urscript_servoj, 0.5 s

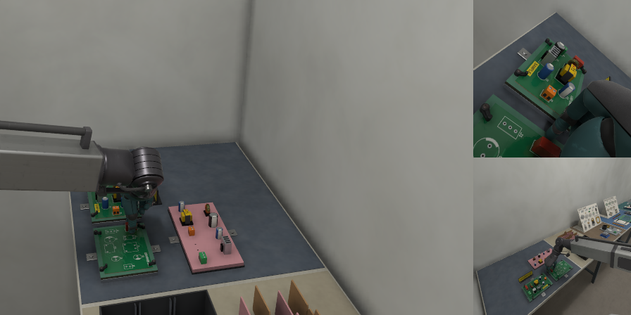R joints -11 77 207 38 -73 -88, 689 240 34, -1 -1 -100, 0 100 -1, 8, tips 15 28 122, 15 67 123, 7 34 82, -8 30 75, -18 32 66. Torso joints 693. Base. Camera 565 -830 758, 29 84 -45, 95 -29 8
servoj([-0.1960, 1.3387, 0.207, 0.6561, -1.2771, -1.5432])
rq_move(233)
set_thumb([0.015, 0.028, 0.122])
set_index([0.015, 0.067, 0.123])
set_middle([0.007, 0.034, 0.082])
set_ring([-0.008, 0.030, 0.075])
set_little([-0.018, 0.032, 0.066])
set_torso([0.693])
set_base([0.000, 0.000, 0.0000])

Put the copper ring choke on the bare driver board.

servoj([-0.1959, 1.3628, 0.205, 0.6519, -1.2963, -1.5281])
rq_move(231)
set_middle([0.006, 0.037, 0.087])
set_ring([-0.009, 0.031, 0.078])
set_little([-0.018, 0.032, 0.070])
